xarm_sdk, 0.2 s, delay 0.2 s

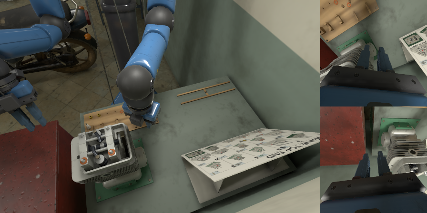R 527 -258 275, 39 16 -91, -39 92 0, 23. L 544 63 227, -9 3 -100, 49 87 -2, 23. Base. Camera 803 73 714, -54 9 -84, 15 99 1
right.set_servo_cartesian([527.5, -257.7, 274.9, 179.9, 24.8, -157.4])
right.set_gripper_position(209)
left.set_servo_cartesian([543.9, 63.4, 226.6, -178.8, -5.5, 150.4])
left.set_gripper_position(211)
base.move(0.0, 0.0, 0.0)

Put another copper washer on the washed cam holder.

right.set_servo_cartesian([527.3, -257.5, 275.0, 179.9, 24.8, -157.4])
left.set_servo_cartesian([484.7, 60.8, 146.3, -178.9, -4.6, 145.1])
base.move(0.0, -0.1, 0.0)
